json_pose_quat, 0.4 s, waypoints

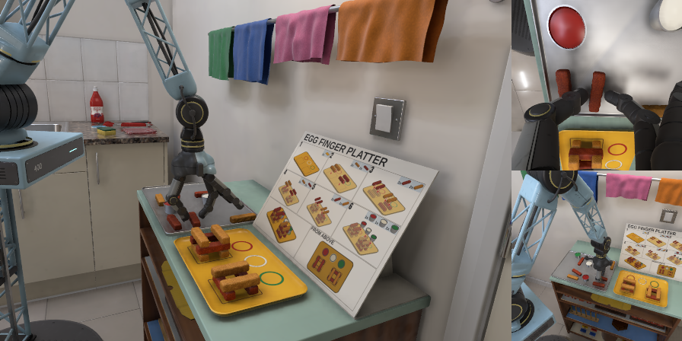R 568 -37 895, 2 1 -100, 91 40 2, 25, tips 0 -26 176, 30 122 159, 0 23 178, -30 125 157. Camera 673 -961 1277, 6 96 -27, 100 -5 5
{"arm": {"position": [0.568, -0.037, 0.895], "rotation": [0.008, 0.546, 0.838, 0.008], "gripper": 0.025, "thumb": [0.000, -0.026, 0.176], "index": [0.030, 0.122, 0.159], "middle": [0.000, 0.023, 0.178], "ring": [-0.030, 0.125, 0.157]}}

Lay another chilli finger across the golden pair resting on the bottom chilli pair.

{"arm": {"position": [0.568, -0.038, 0.890], "rotation": [0.008, 0.575, 0.818, 0.008], "gripper": 0.024, "thumb": [0.000, -0.025, 0.176], "index": [0.030, 0.125, 0.157], "middle": [0.000, 0.022, 0.178], "ring": [-0.030, 0.124, 0.157]}}
